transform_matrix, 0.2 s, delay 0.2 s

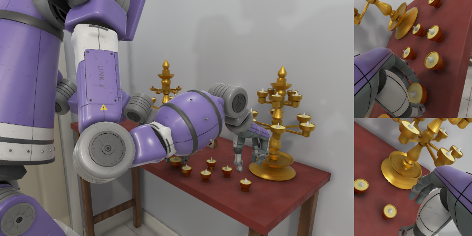R 295 -453 99, 5 -2 -100, 93 -37 6, 52, tips 15 13 124, 24 80 125, 6 80 125, -10 40 66. L 345 -200 30, 27 14 -95, -56 83 -4, 34, tips 15 -22 124, 24 -70 125, 6 -71 125, -10 -40 61. Base. Camera -406 -649 431, 82 49 -29, 51 -86 1
right matrix: 0.367 0.929 0.054 0.295 0.930 -0.367 -0.017 -0.453 0.004 0.057 -0.998 0.099; gripper: 0.052; thumb: 0.015 0.013 0.124; index: 0.024 0.080 0.125; middle: 0.006 0.080 0.125; ring: -0.010 0.040 0.066
left matrix: -0.785 -0.557 0.271 0.345 -0.542 0.829 0.135 -0.200 -0.300 -0.041 -0.953 0.030; gripper: 0.034; thumb: 0.015 -0.022 0.124; index: 0.024 -0.070 0.125; middle: 0.006 -0.071 0.125; ring: -0.010 -0.040 0.061
base: 0.000 0.000 0.000

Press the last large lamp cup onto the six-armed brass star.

right thumb: 0.015 0.014 0.124; ring: -0.010 0.041 0.065
left matrix: -0.784 -0.558 0.271 0.346 -0.542 0.829 0.136 -0.201 -0.301 -0.041 -0.953 0.048; gripper: 0.019; thumb: 0.019 -0.057 0.111; index: 0.022 -0.052 0.120; middle: 0.005 -0.053 0.118; ring: -0.010 -0.041 0.057
